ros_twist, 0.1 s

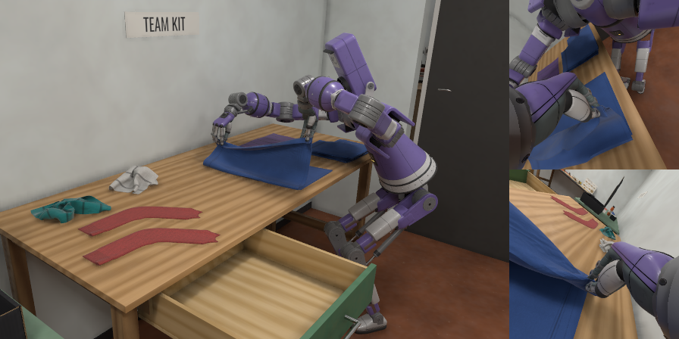R 696 -185 903, 14 12 -98, 72 66 19, 1, tips 16 32 124, 22 48 125, 2 47 125, -13 47 122. L 389 100 994, 19 18 -97, 61 75 26, 0, tips 15 -43 124, 20 -56 126, 4 -54 124, -13 -50 122. Base. Camera 985 1718 1491, -21 -91 -35, -98 22 3

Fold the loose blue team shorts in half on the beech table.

right_twist: {linear: {x: -0.030, y: -0.027, z: -0.038}, angular: {x: 0.07, y: -0.08, z: -0.01}}
right_gripper: {position: 0.000}
right_thumb: {thumb_x: 0.000, thumb_y: 0.000, thumb_z: 0.000}
right_index: {index_x: 0.000, index_y: 0.000, index_z: 0.000}
right_middle: {middle_x: 0.000, middle_y: 0.000, middle_z: 0.000}
right_ring: {ring_x: 0.000, ring_y: 0.000, ring_z: 0.000}
left_twist: {linear: {x: -0.066, y: -0.059, z: -0.084}, angular: {x: -0.09, y: 0.09, z: 0.00}}
left_gripper: {position: 0.000}
left_thumb: {thumb_x: 0.000, thumb_y: 0.000, thumb_z: 0.000}
left_index: {index_x: 0.000, index_y: 0.000, index_z: 0.000}
left_middle: {middle_x: 0.000, middle_y: 0.000, middle_z: 0.000}
left_ring: {ring_x: 0.000, ring_y: 0.000, ring_z: 0.000}
cmd_vel: {linear: {x: 0.000, y: 0.000}, angular: {z: 0.00}}
